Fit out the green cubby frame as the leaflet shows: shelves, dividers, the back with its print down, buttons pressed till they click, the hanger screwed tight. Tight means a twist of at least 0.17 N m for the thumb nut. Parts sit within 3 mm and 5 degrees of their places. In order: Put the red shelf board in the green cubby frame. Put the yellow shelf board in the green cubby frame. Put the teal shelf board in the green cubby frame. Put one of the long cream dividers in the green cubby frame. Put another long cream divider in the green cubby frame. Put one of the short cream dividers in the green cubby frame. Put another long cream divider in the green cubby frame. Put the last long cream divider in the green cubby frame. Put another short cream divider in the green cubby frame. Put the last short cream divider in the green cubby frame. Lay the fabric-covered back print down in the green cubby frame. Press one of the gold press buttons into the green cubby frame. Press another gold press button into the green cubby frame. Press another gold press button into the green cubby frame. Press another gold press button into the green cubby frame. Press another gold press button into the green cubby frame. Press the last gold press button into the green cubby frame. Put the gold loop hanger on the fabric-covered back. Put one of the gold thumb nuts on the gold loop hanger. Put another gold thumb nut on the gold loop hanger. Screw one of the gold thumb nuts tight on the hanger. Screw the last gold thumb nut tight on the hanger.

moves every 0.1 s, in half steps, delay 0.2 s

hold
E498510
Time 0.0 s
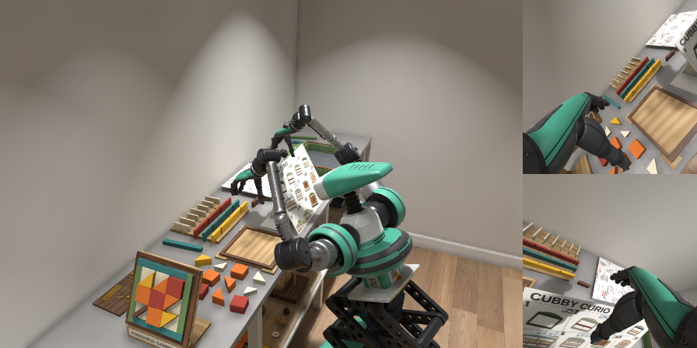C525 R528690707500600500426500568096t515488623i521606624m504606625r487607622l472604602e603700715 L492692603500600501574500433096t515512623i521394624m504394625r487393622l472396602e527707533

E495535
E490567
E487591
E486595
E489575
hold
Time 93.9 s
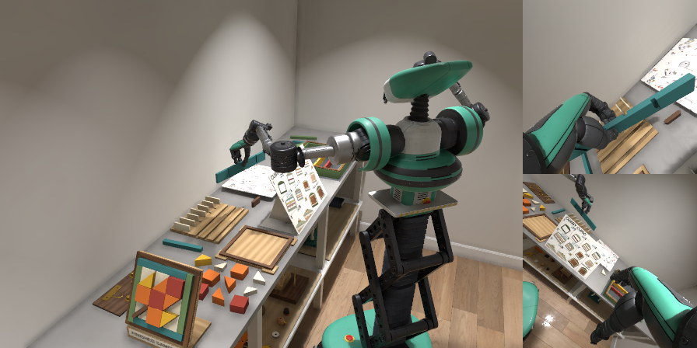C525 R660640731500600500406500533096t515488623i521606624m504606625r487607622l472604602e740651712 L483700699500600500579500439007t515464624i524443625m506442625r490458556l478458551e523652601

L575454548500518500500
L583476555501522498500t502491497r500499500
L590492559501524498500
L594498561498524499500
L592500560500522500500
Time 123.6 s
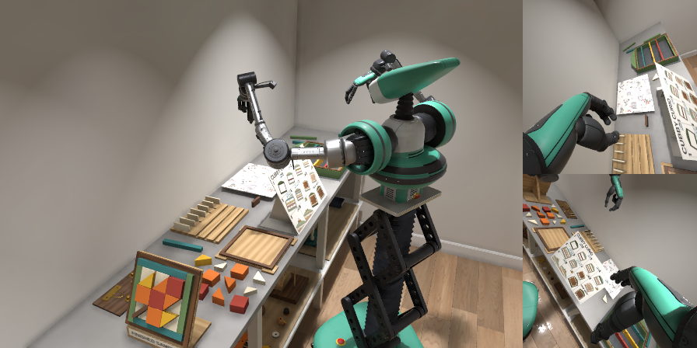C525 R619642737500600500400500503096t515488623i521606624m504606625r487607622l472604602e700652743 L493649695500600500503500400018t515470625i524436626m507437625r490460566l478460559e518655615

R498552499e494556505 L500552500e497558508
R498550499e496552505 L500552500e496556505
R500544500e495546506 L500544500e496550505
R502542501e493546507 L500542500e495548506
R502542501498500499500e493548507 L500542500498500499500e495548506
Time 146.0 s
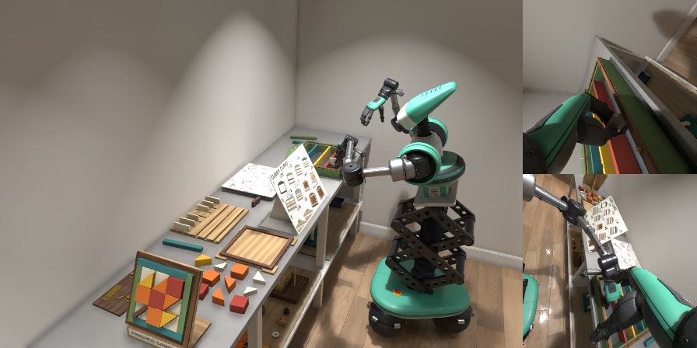C525 R659695821500600500410500456096t515488623i521606624m504606625r487607622l472604602e714713871 L614759830451585521459499409003t515462625i524444625m506444625r490458558l479459553e612725717

L500514500
L500506500
hold
hold
Lt501496499i500502500m500502499
Lt501500500i500500501m500501500
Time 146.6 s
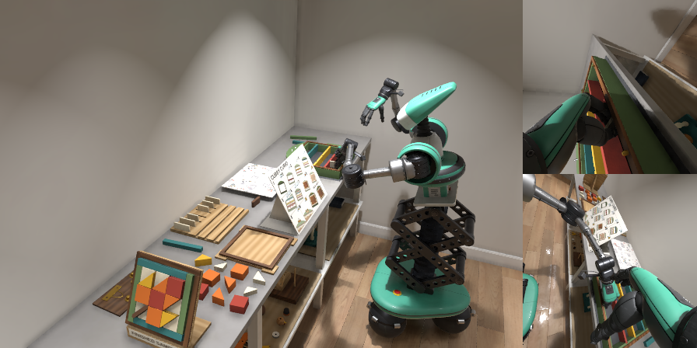C525 R659695821500600500410500456096t515488623i521606624m504606625r487607622l472604602e714713871 L614763830451584521459499409004t515462625i524444626m506443625r490458558l479459553e613728716

Lt500501500i500499500m500499500
Lt500501500i500498499m500498500
Lt500502500i500497499m500497500
Lt500503500i500497500m500497500
Lt500507499i500494500m500494500r500500502l500501502
Li500496500m500496500r500500504l500501504
Lt501503499
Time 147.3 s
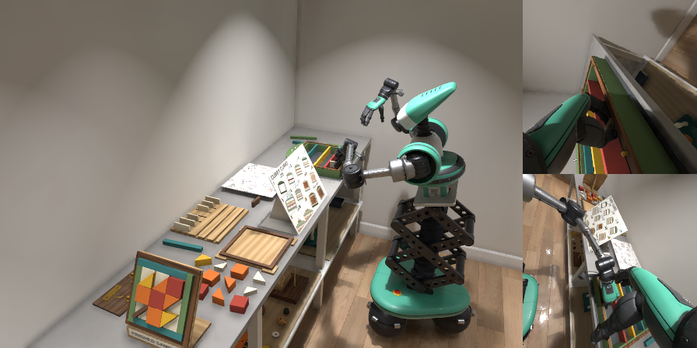C525 R659695821500600500410500456096t515488623i521606624m504606625r487607622l472604602e714713871 L614763830451584521459499409011t514466625i524440625m506440626r490458558l479459553e613728716

Lr500500503l500500503
hold
L500498500r500500502l500500502
Lr500500502
hold
L500498500r500501501l501501501
L500496500r500501501
L499486498
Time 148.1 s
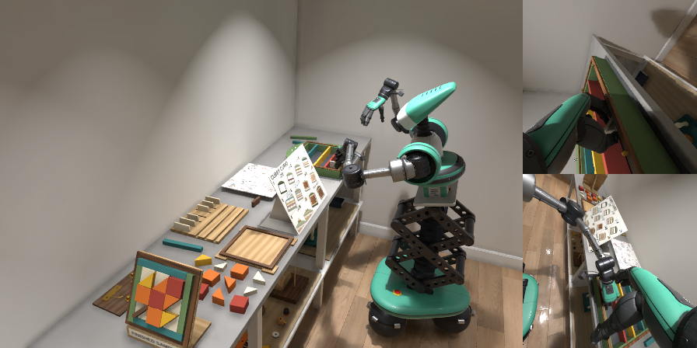C525 R659695821500600500410500456096t515488623i521606624m504606625r487607622l472604602e714713871 L614763830451584521459499409018t515470624i524437625m506437626r490458565l478460559e613728716

L501468497e496480500
L497448490e490470494
L491430478501496497500e488466484
L481424456501488493500
L471422436500478487500
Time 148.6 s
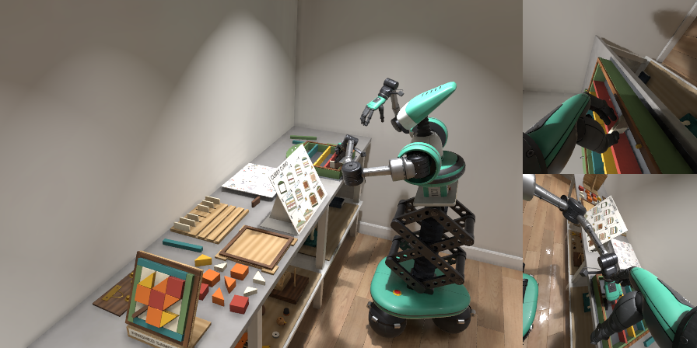C525 R659695821500600500410500456096t515488623i521606624m504606625r487607622l472604602e714713871 L614756829451584521459499409018t515470624i524437625m506437626r490459566l479461560e612724716

L463428420500472482500
L460430415500472482500
L459430413500472482500
L461430412500472482500
L461432412500472482500e499468434
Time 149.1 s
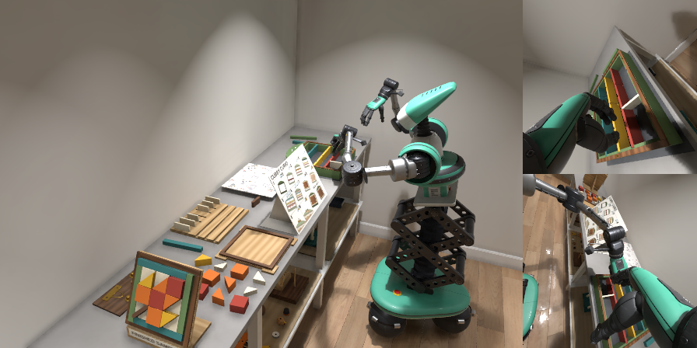C525 R659695821500600500410500456096t515488623i521606624m504606625r487607622l472604602e714713871 L606737811458590513478504403018t515470624i524437625m506437626r490459566l479461560e609718703

L459432411500472482500
L459430411500472482500
L459430411499472480500
L461430412499472480500
L459430413500472482500
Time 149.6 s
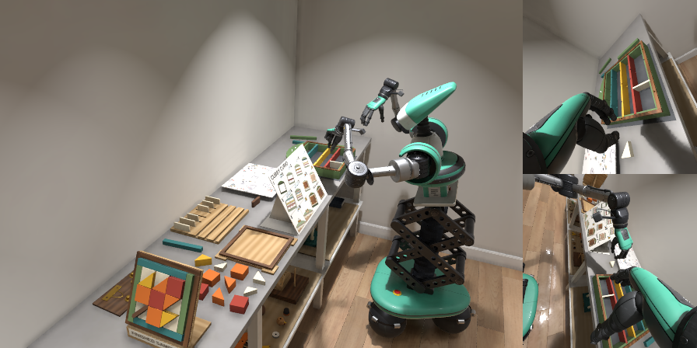C525 R659695821500600500410500456096t515488623i521606624m504606625r487607622l472604602e714713871 L597720789470595506503507400018t515470624i524437625m506437626r490459566l479461560e609711687

L459430411500472482500
L459430411500472482500e514468460
L459430411498472483500
L459430413498472483500
L462434414500474482500
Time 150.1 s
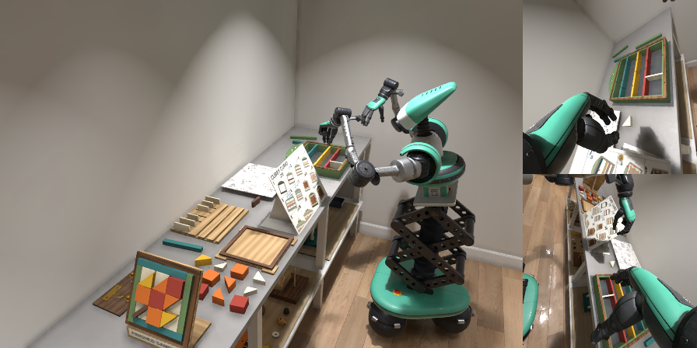C525 R659695821500600500410500456096t515488623i521606624m504606625r487607622l472604602e714713871 L587702766485599502528506404018t515470624i524437625m506437626r490459566l479461560e612705675

L461436417501474484500
L467446429500478487500
L477460449500484491500
L489476472499492494500
L495490489
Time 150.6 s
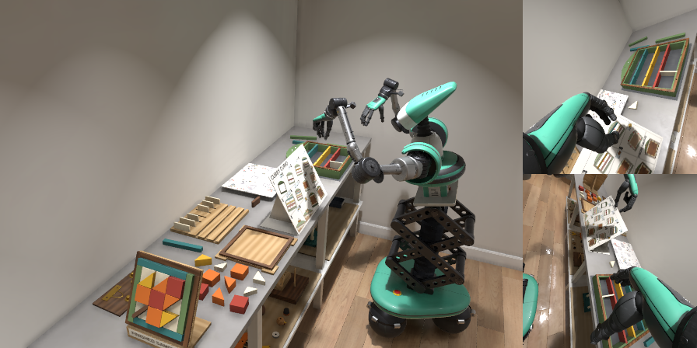C525 R659695821500600500410500456096t515488623i521606624m504606625r487607622l472604602e714713871 L579687746499600501548501412018t515470624i524437625m506437626r490459566l479461560e615698670

hold
hold
hold
hold
B501506497
B502517492
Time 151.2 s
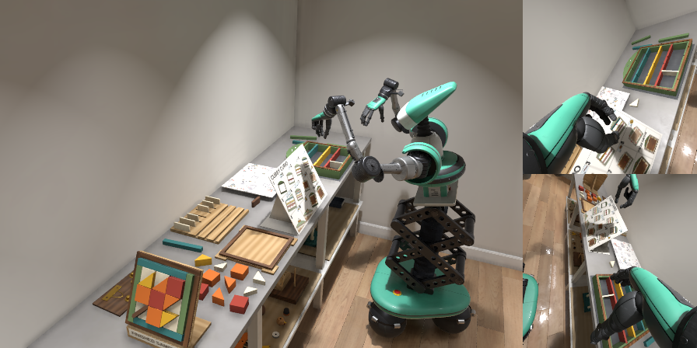C525 R659695821500600500410500456096t515488623i521606624m504606625r487607622l472604602e714713871 L578685744500600500550500413018t515470624i524437625m506437626r490459566l479461560e615696670

B503530485
B505541480
B507551475
B508558471
B508564468
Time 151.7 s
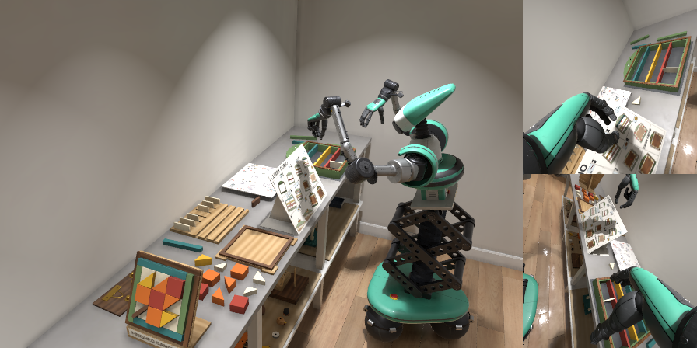C525 R656695813500600500408500460096t515488623i521606624m504606625r487607622l472604602e713713862 L571685739500600500546500411018t515470624i524437625m506437626r490459566l479461560e607696665

B509567466
B509568466
B509566467
B508562469
B507555472
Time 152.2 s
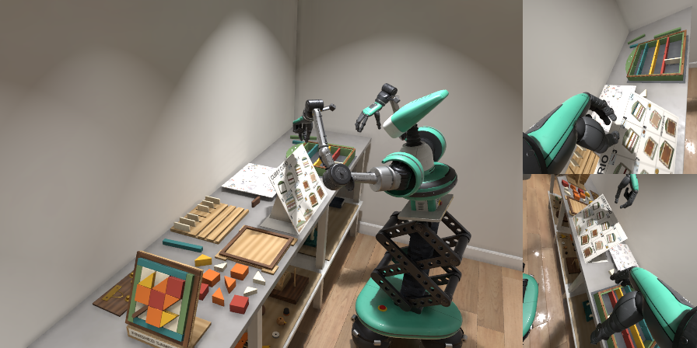C525 R645695792500600500404500471096t515488623i521606624m504606625r487607622l472604602e709713836 L553685729500600500536500407018t515470624i524437625m506437626r490459566l479461560e580696652

B506546477
B504535483
B503523489
B501511495
B500507497
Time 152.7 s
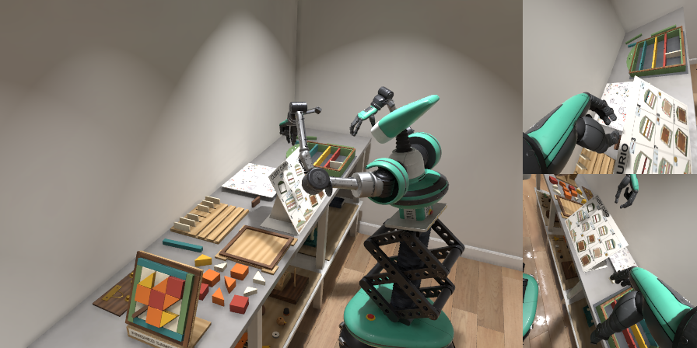C525 R636695778501600500402501479096t515488623i521606624m504606625r487607622l472604602e702713815 L538685723501600500528500404018t515470624i524437625m506437626r490459566l479461560e558696643

B498512494
B497523488
B496533484
B495542481
B494548477
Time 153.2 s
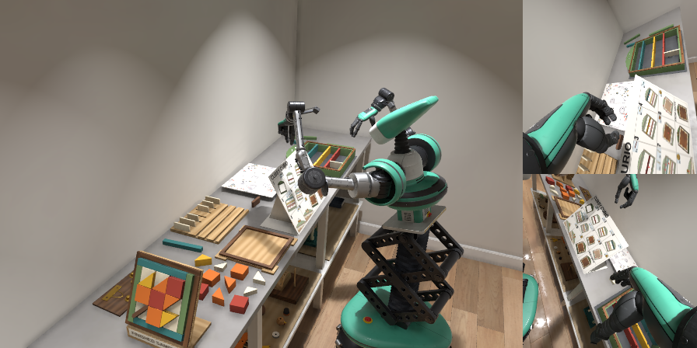C525 R635695774500600499402500482096t515488623i521606624m504606625r487607622l472604602e701713808 L536685722500600500525500403018t515470624i524437625m506436626r490459566l479461560e553696641

B493554473
B493558471
B493561470
B493561471
B493560471
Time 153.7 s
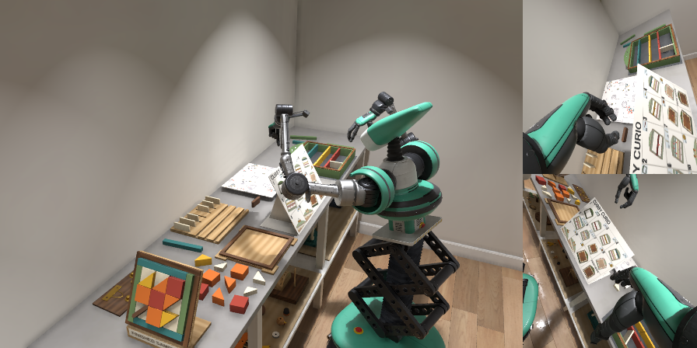C525 R628695755500600500400500490096t515488623i521606624m504606625r487607622l472604602e698713785 L525685711500600500516500401018t515470624i524437625m506437626r490459566l479461560e535696630

B494557472
B494552474
B494545478
B495537482
B497529486
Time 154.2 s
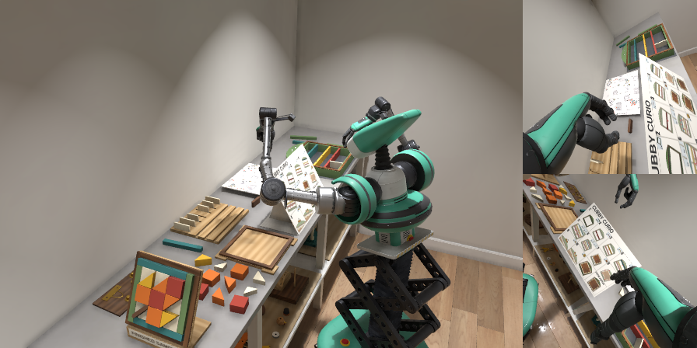C525 R618695736500600500400500500096t515488623i521606624m504606625r487607622l472604602e691713758 L511685702501600500507500400018t515470624i524437625m506437626r490459566l479461560e514696620

B498519491
B499509496
hold
hold
hold
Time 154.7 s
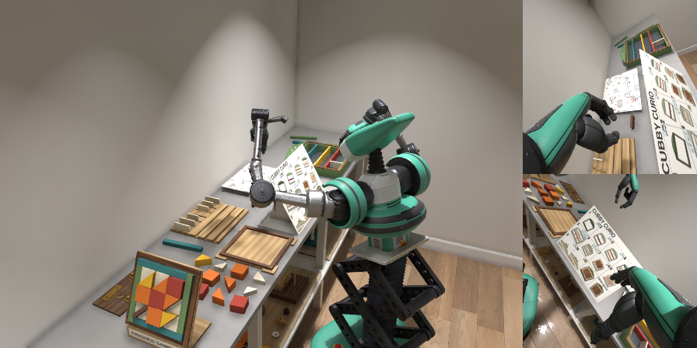C525 R614695729500600500400500504096t515488623i521606624m504606625r487607622l472604602e687713747 L506685699501600500503500400018t515470624i524437625m506437626r490459566l479461560e504697617

hold
hold
hold
hold
L491510506500502503500
